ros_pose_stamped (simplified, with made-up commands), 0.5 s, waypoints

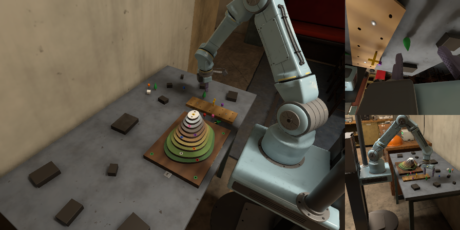R 468 -209 871, -12 -12 -98, 70 -71 0, 68. Base. Camera 164 674 1445, 37 -67 -64, -85 -52 5
pose: {position: {x: 0.4683, y: -0.2095, z: 0.8710}, orientation: {x: 0.922, y: 0.378, z: -0.081, w: 0.033}}
gripper: {position: 0.0677}
base: {forward: 0.0000, left: 0.0000, turn_left: 0.000}

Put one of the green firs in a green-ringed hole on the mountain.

pose: {position: {x: 0.4678, y: -0.2091, z: 0.8644}, orientation: {x: 0.920, y: 0.382, z: -0.081, w: 0.034}}
gripper: {position: 0.0298}
